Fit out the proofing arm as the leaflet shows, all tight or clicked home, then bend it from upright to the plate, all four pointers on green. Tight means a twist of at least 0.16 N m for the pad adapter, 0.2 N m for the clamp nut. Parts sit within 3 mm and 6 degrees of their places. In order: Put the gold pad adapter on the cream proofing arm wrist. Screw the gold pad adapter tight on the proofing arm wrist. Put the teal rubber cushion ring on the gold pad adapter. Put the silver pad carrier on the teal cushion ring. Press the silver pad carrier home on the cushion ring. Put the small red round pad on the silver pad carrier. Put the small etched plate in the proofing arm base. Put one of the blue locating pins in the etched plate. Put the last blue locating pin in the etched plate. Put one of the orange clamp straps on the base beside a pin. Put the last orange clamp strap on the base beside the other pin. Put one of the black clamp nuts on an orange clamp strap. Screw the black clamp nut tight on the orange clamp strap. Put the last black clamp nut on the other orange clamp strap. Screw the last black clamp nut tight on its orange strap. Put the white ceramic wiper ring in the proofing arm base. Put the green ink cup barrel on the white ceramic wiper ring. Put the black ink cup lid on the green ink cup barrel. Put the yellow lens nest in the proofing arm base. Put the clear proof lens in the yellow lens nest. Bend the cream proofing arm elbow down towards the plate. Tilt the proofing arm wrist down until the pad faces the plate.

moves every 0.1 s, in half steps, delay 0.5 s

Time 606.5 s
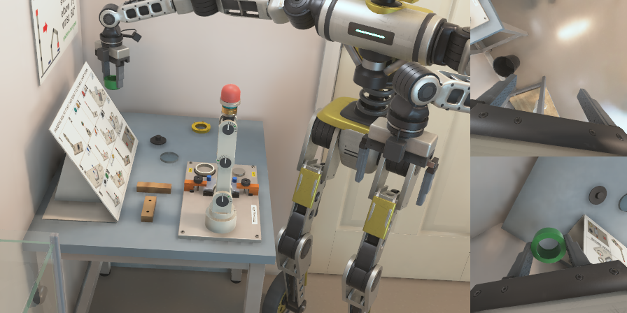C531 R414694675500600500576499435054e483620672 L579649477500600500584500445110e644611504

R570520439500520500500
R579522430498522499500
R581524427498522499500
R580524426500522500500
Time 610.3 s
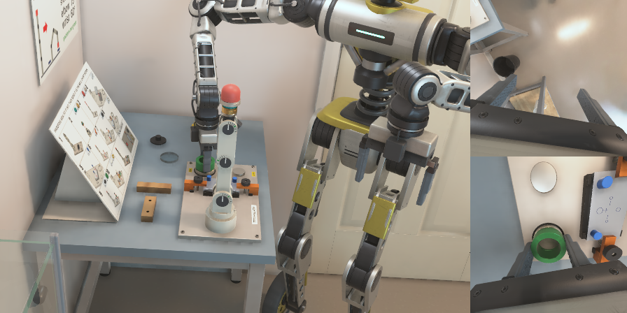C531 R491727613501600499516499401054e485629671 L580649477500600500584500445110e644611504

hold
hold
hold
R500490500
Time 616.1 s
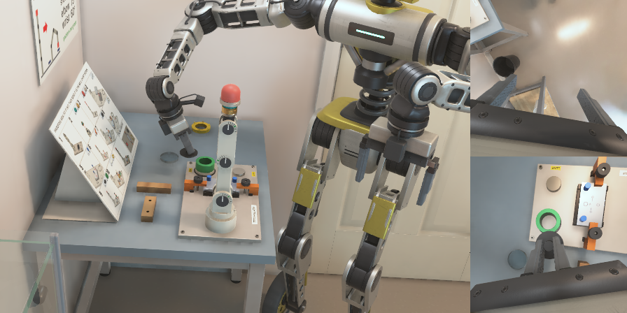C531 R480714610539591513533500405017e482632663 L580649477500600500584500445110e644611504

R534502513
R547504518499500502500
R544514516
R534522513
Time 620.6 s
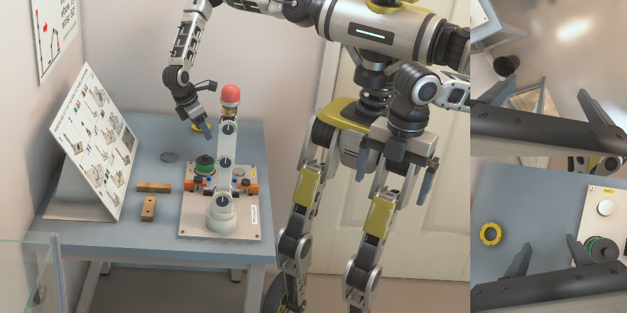C531 R488714646541589521544500410062e487611679 L580649477500600500584500445110e644611504

R490528573503492495500
R495536548502494497500
R499534522
R501522505
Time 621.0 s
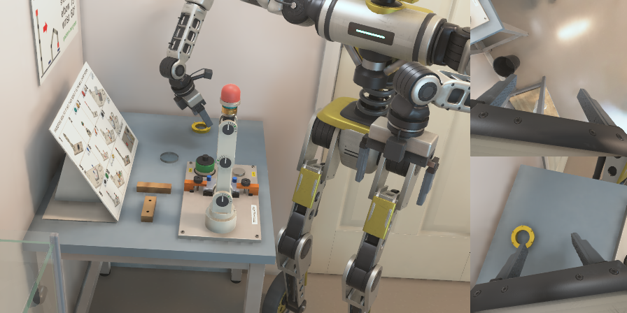C531 R487714666544586526551500414079e488607681 L580649477500600500584500445110e644611504

R500510500502500501500
hold
hold
hold
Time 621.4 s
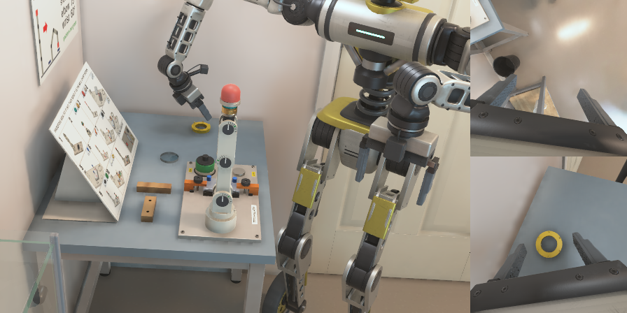C531 R485719682546583530556499417084e488609681 L580649477500600500584500445110e644611504

R502508501
R502520504
R504534505
R502542504
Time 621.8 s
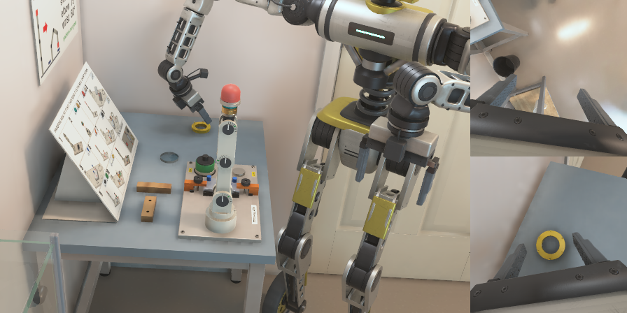C531 R485722683546583531556500417084e487611680 L580649477500600500584500445110e644611504

R502536501
R500526500
R500514500500500500500
hold
hold
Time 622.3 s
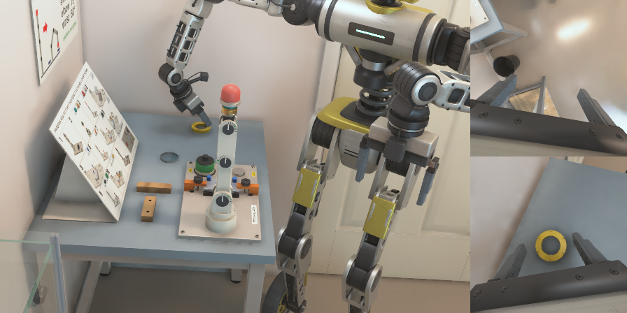C531 R485726684546583531556500417084e487615680 L580649477500600500584500445110e644611504

R500498500500500500466
hold
R500500500
hold
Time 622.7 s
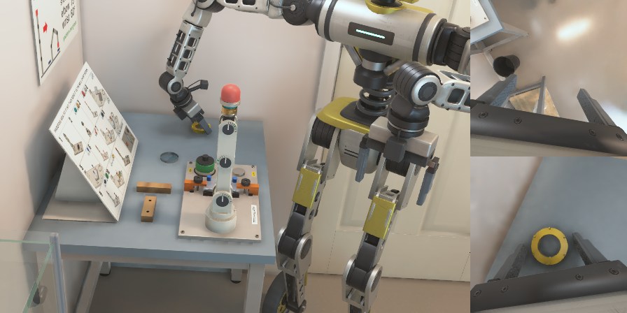C531 R486732684546583531556500417084e487620678 L580649477500600500584500445110e644611504

R500498500
R500490500
R500474500
R500450500
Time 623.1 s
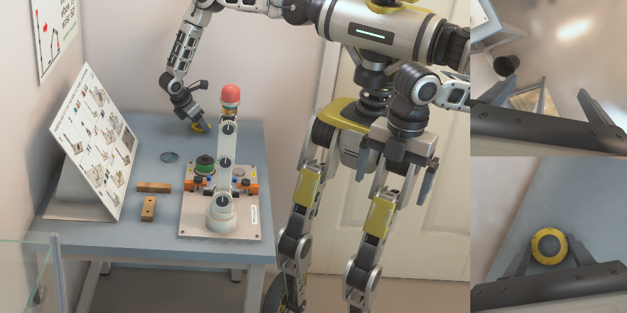C531 R486732684546583531556500417062e487620678 L580649477500600500584500445110e644611504

R500430496
R508426474500498500500
R515434451500494500500
R520460426498490499500
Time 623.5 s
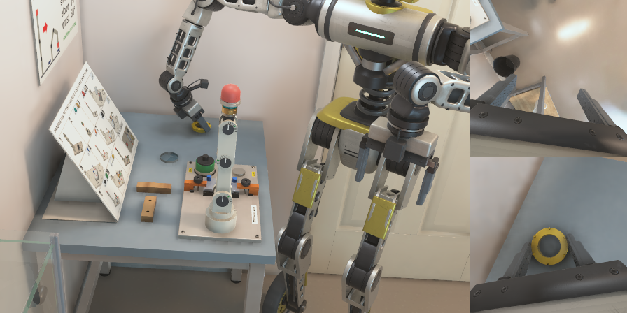C531 R486730684546583531556500417062e487619679 L580649477500600500584500445110e644611504

R527488409499488497500
R529500401500488500500
R528502400500488500500
R528500403500490500500
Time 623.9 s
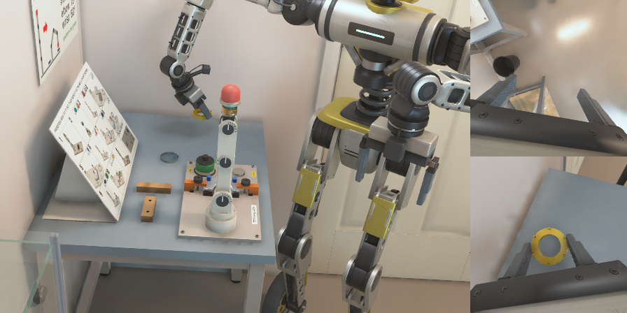C531 R487714678545583532558500418062e489605681 L580649477500600500584500445110e644611504

R528500403500490500500
R529500401500488500500
R529500401500488500500e487568458
R528500403498488499500
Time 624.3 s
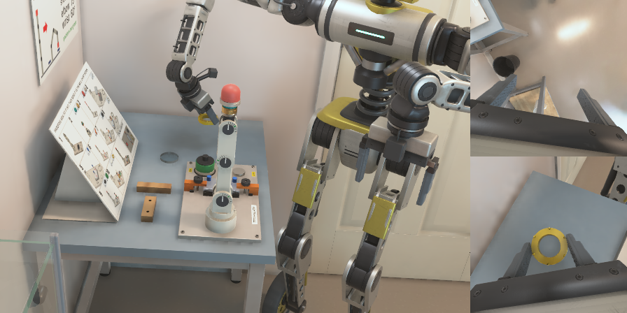C531 R492713660542583536564500423062e488608680 L580649477500600500584500445110e644611504

R527500402498488499500
R529502401500488500500
R528500403500488500500
R526500411501488498500
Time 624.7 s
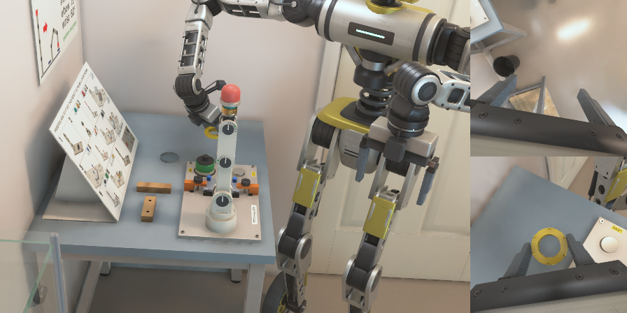C531 R498713639539583539571500429062e485621675 L580649477500600500584500445110e644611504

R521502424500490500500
R515510451500494500500
R507516476
R504512493
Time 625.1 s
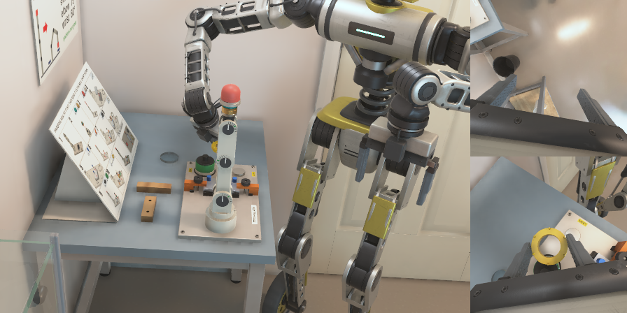C531 R505713615535583543578500437062e483640658 L580649477500600500584500445110e644611504

hold
R499502502
hold
R499500502
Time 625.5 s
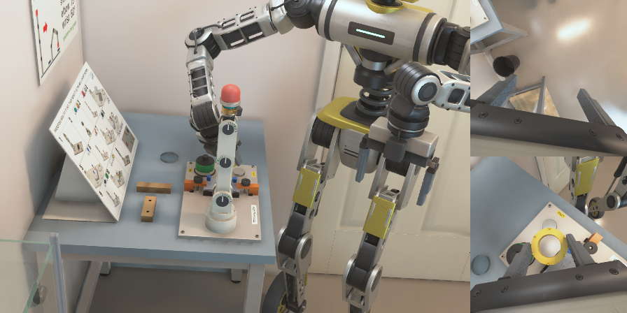C531 R508714603533583545581500441062e484647647 L580649477500600500584500445110e644611504

R505500507
R513500517
R525502533
R533506547
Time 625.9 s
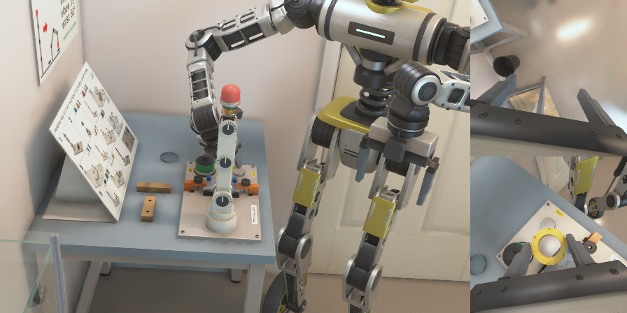C531 R508715603533583545581500441062e485647647 L580649477500600500584500445110e644611504

R531520546
R524534535
R512544519
R504548505
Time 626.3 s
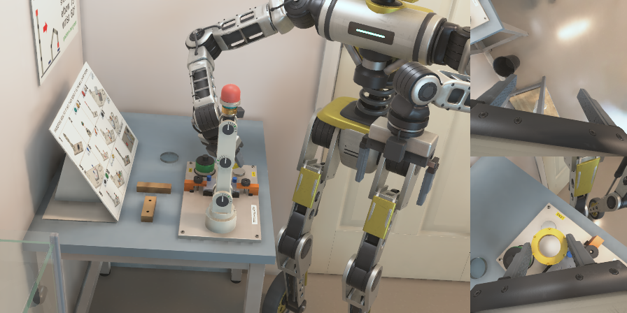C531 R510715606533583545581500441062e485647648 L580649477500600500584500445110e644611504

R501538498
R500522500
R500510500500500500500
hold
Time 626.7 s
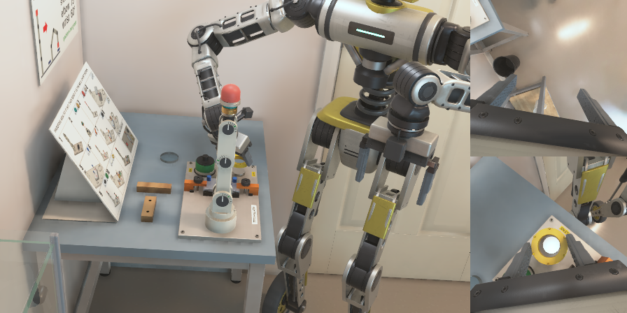C531 R516721614533583545581500441062e485646655 L580649477500600500584500445110e644611504

hold
hold
R500506500
R500510500
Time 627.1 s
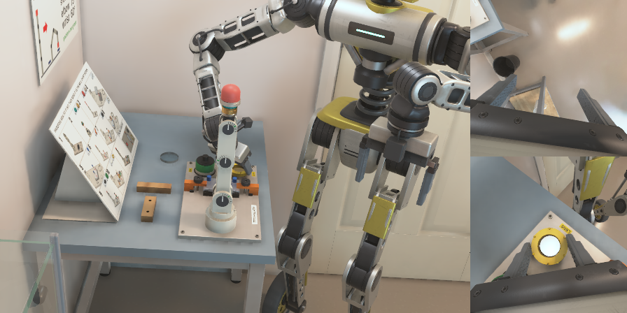C531 R516728614533583545581500441062e487650653 L580649477500600500584500445110e644611504

R500508500
hold
hold
R500504500500500500516
hold
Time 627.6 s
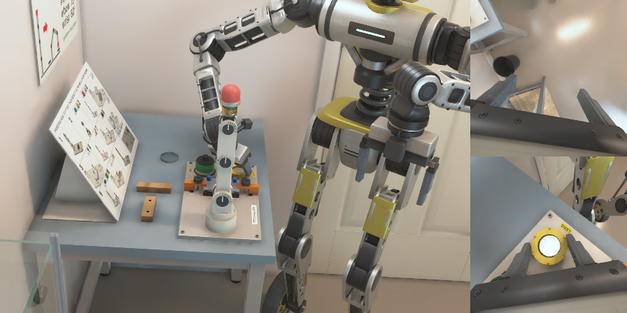C531 R516729614533583545581500441062e487650653 L580649477500600500584500445110e644611504

hold
hold
R500492500e494490499
R500480500
R496460500
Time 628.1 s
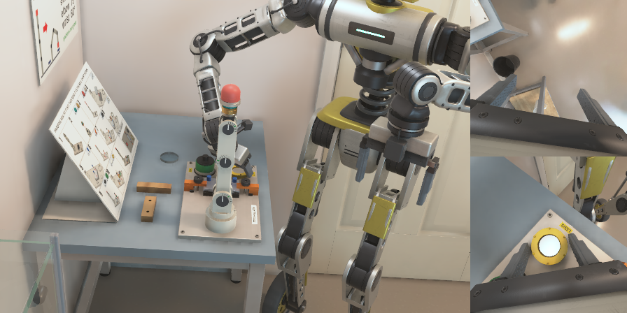C531 R516729614533583545581500441078e488651653 L580649477500600500584500445110e644611504

R494434503
R471434511495496501500
R436454523487494506500
R410478531483492509503
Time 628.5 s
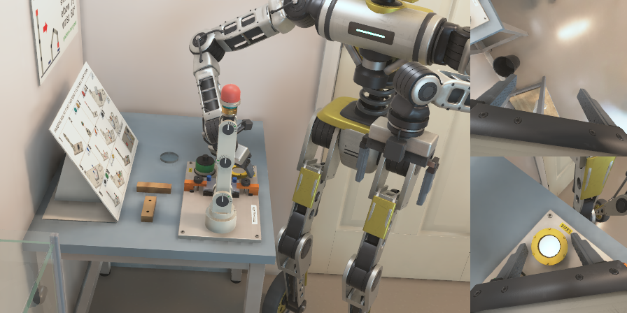C531 R516728614533583545581500441078e487649653 L580649477500600500584500445110e644611504

R399494534482490511500
R397502535482490511495
R396502537481490510500
R396502537481490512500
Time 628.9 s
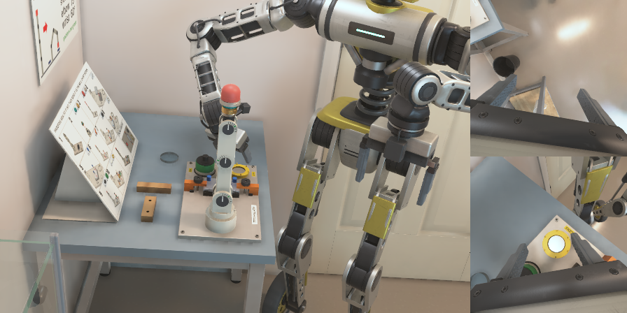C531 R512716616531585543582499442078e484643657 L580649477500600500584500445110e644611504

R394502536481490512500
R405510533484490512500
R421528528487492511500
R446536517491496508500
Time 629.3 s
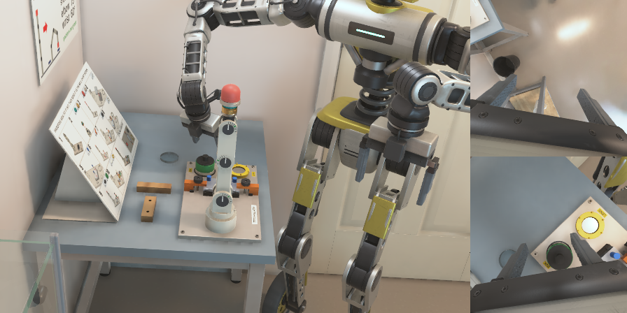C531 R487715625521593531586498449076e483628670 L580649477500600500584500445110e644611504

R474534508495498504500
R495524501
R500512500
R501502498500500500500
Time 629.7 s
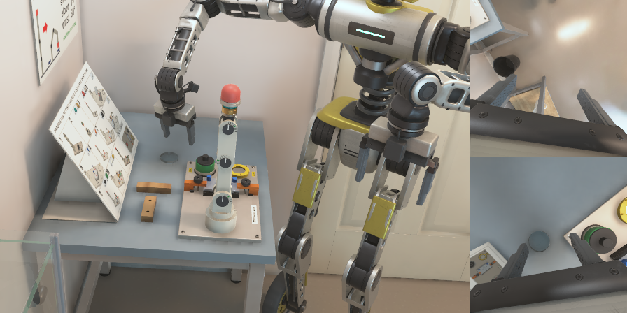C531 R468717631512597522589499455076e484622674 L580649477500600500584500445110e644611504

R500500500
hold
R500504500
R500514500
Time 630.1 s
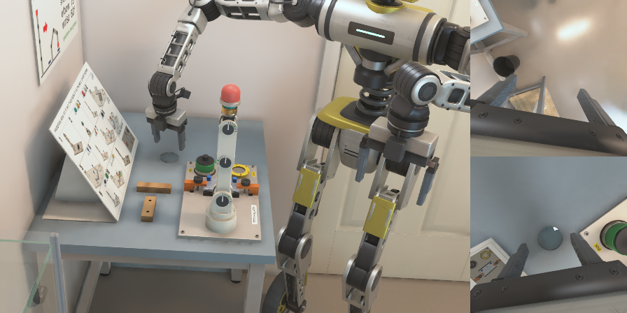C531 R463723633509598519590500456076e484624673 L580649477500600500584500445110e644611504

R500528500
R500542500
R501544498
R500532500
R500518500
hold
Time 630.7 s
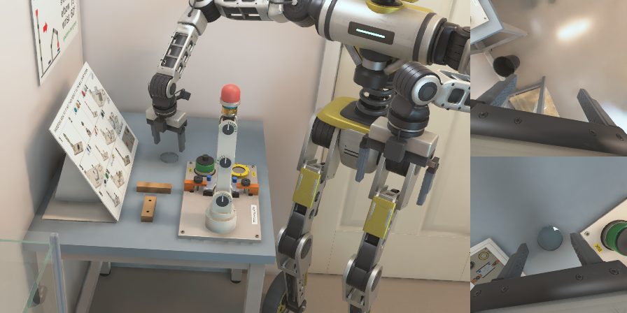C531 R463725633509598519590500456076e484626672 L580649477500600500584500445110e644611504

hold
R500500500500500500465
hold
hold
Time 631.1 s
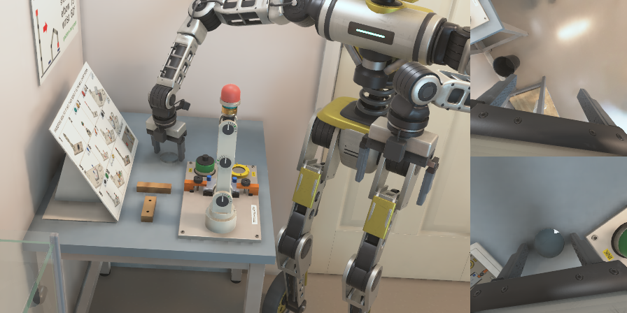C531 R463732633509598519590500456076e484631670 L580649477500600500584500445110e644611504

hold
R500498500
R500488500
R500474500
